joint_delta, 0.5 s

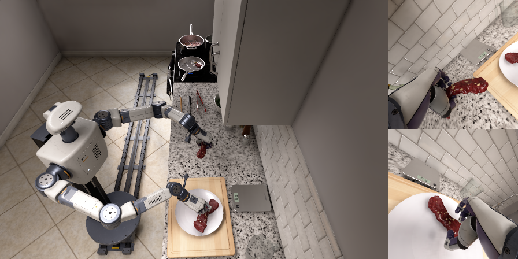R joints 81 6 -90 59 -146 59 -109, 765 11 67, 26 -1 -97, 97 -3 26, 29, tips 16 16 107, 16 78 108, 6 43 74, -10 40 66, -21 39 60. L joints 83 44 -59 83 54 -88 43, 681 299 231, 0 0 -100, -98 -22 0, 0, tips 18 -39 104, 19 -58 106, 6 -45 63, -10 -43 56, -22 -42 51. Torso joints 732. Base. Camera 898 -511 1333, -22 63 -75, 94 34 1

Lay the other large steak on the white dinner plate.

R564528526549563556460499t500500500i500500500m500500500r500500499l501500500 L501497499500499498503501t501486492i503512493m500501500r500500500l500500500 B500500500
